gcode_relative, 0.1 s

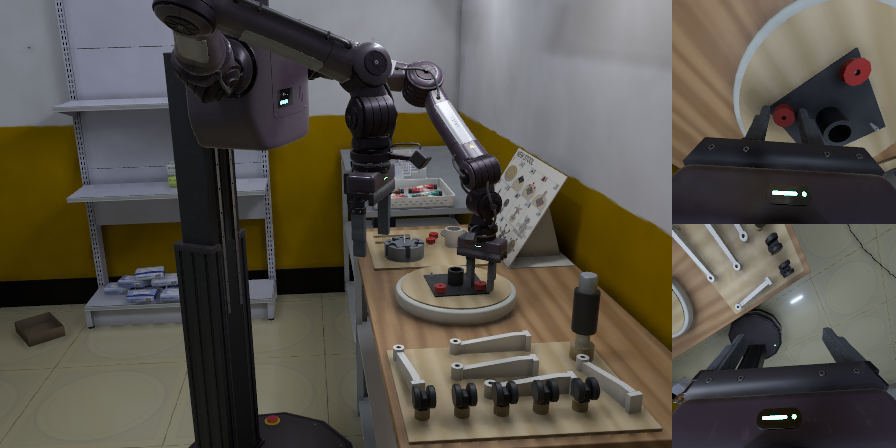R 442 -321 337, 0 0 -100, 0 -100 0, 110. L 542 179 65, 0 0 -100, -97 23 0, 40. Base. Camera 798 -1302 693, -38 88 -30, 92 39 -3

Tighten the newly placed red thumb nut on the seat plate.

T2 G91 G1 X0.0 Y0.0 Z0.0 A0.0 B0.0 C6.0 S39.9
